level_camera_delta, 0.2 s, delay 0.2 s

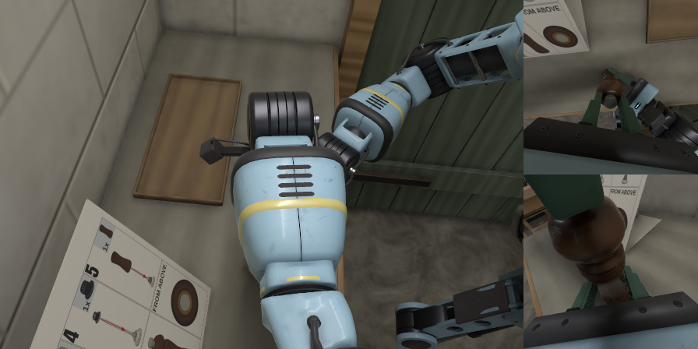R 34 711 353, -57 51 -64, -75 0 66, 46. L 39 587 359, 0 100 1, 40 -1 92, 31. Base. Camera 766, 4 80 59, 100 -5 0

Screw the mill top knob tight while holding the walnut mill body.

R500500500500500500490 L499499500500401499500 B500500500
